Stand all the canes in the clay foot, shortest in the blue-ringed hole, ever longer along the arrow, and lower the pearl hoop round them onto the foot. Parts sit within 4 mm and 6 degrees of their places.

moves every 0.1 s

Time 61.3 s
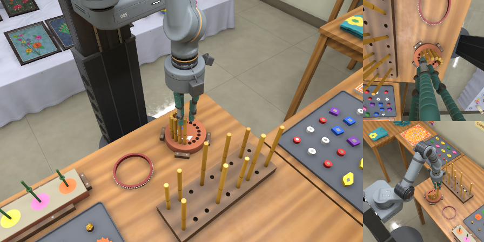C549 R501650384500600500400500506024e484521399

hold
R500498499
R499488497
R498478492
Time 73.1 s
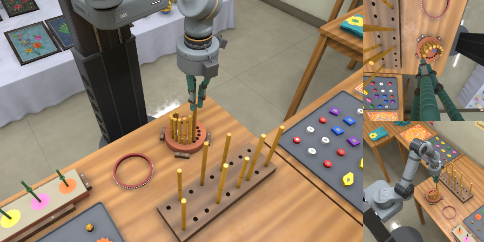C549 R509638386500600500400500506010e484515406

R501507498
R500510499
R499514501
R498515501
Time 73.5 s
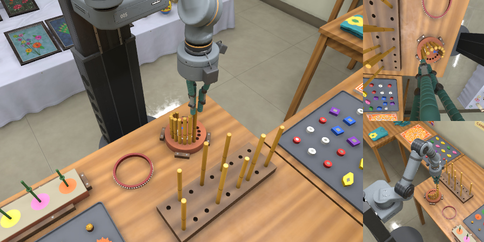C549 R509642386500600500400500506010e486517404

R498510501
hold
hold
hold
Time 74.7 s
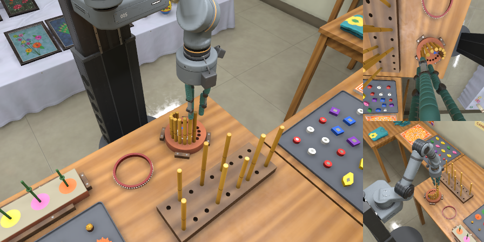C549 R508645386500600500400500506024e487519403

R502486497
R506476493
R514476482
R522481470
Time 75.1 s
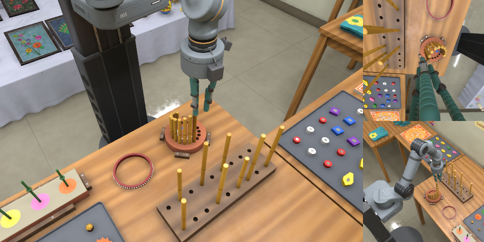C549 R513636380500600500400500506024e485515404

R527484463
R530485460
R532488459
R533491459
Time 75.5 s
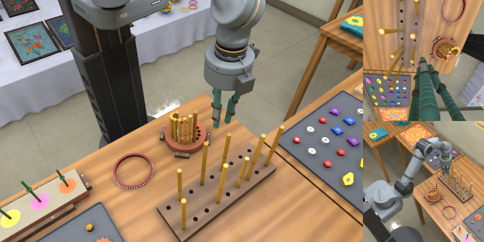C549 R526630363500600501400499505024e490521398

R533494458
R532496459
R527501464
R521507472
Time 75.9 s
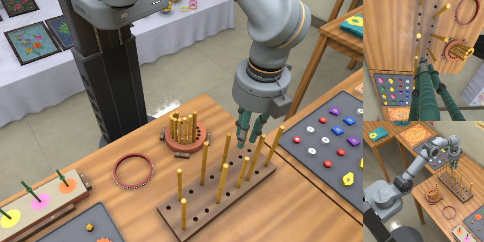C549 R538630347499600501400499505024e500536390

R513520483
R507531492
R502532497
R501525499
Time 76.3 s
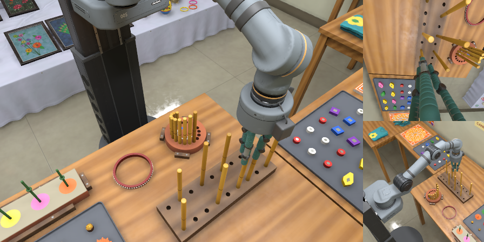C549 R540642344500600501400500506024e504547386

R501513499
hold
hold
hold
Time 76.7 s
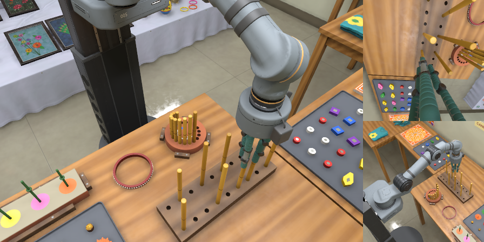C549 R541644344500600500400500505024e505549386

R500499501
hold
hold
hold
R499500500500500500484
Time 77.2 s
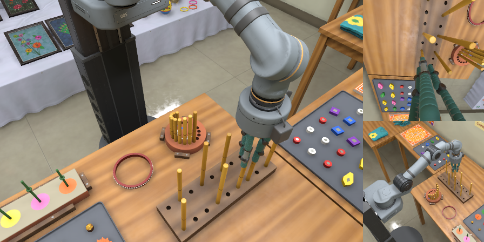C549 R541644344500600500400500505024e505549386

hold
R500499500
hold
hold
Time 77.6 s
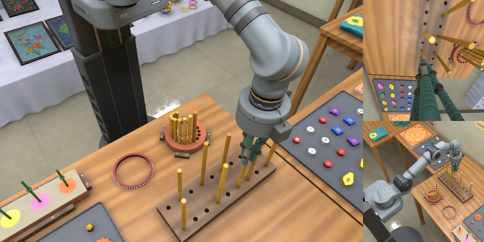C549 R541643344500600500400500505011e504548386

hold
R500500500500500500496
hold
R500494500
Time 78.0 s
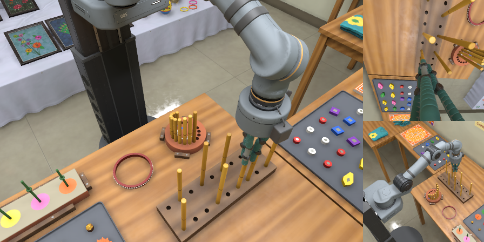C549 R541643344500600500400500506010e504548386

R500482500
R499469502
R499460505
R498462512
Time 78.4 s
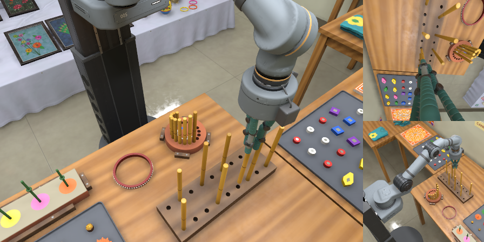C549 R540629345501600499400501505010e503541388

R496474522
R494488532
R492500541e488473520
R489508547e487475522
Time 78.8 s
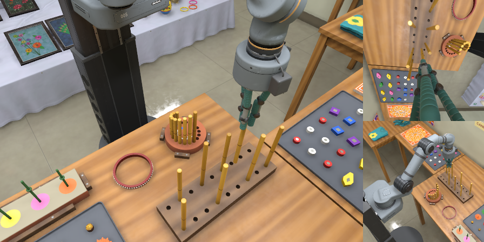C549 R538625360500600499400500505010e499528396

R485511547
R479511543
R469511537
R462511532
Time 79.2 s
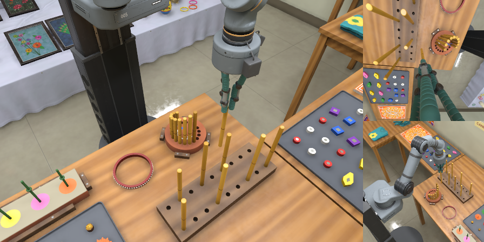C549 R527630378500600499400500505010e492518405

R459511530
R463512528
R471512522
R481510515
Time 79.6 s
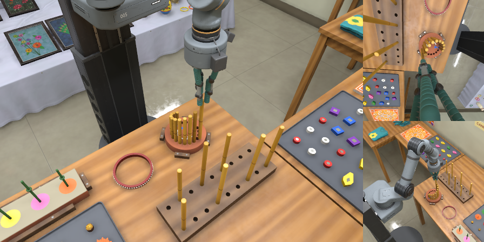C549 R513635388500600499400500506010e485513409

R492504506
R498501501501500500500
hold
hold
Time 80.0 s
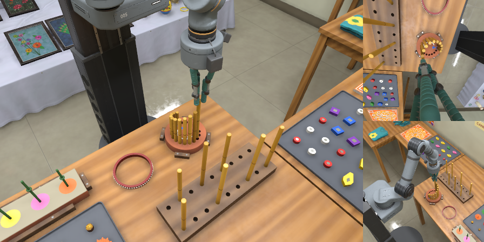C549 R511636389500600500400500506010e484513408

hold
R501502499
R502504499
R501507499
R500509500
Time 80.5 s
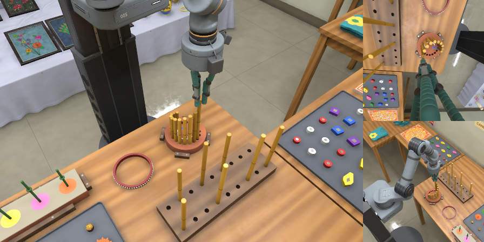C549 R512637389500600500400500506010e485514408

R499514500
R499515499
R499511499
hold
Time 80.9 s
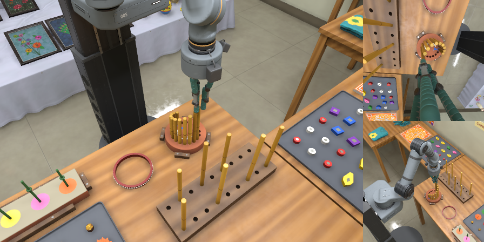C549 R512643388500600500400500506010e488517405

hold
R500500501500500500513
hold
R500500500
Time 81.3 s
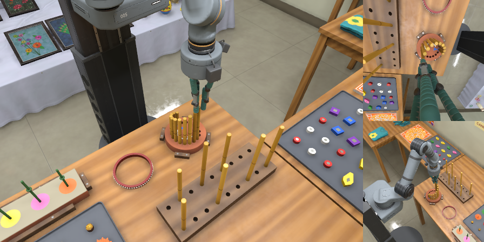C549 R512643389500600500400500506015e488517405

hold
hold
hold
R500498500
